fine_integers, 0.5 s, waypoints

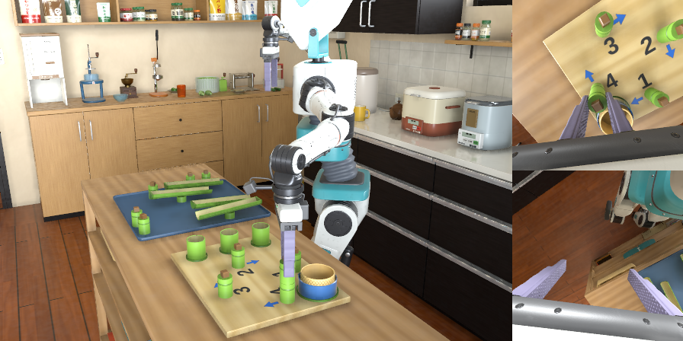R 299 -270 374, 0 0 -100, 0 100 0, 128. L 37 823 103, 0 0 -100, 29 -96 0, 34. Base. Camera -137 1858 656, 22 -93 -29, -97 -23 -1
29916,-27001,37402,5,-31415,-7,12800,3745,82301,10257,31068,4524,-68,3425,0,0,0

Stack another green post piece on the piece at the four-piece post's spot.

29915,-27004,37402,5,-31416,-3,12800,3746,82286,10171,31068,4520,-67,4523,0,-1,-3
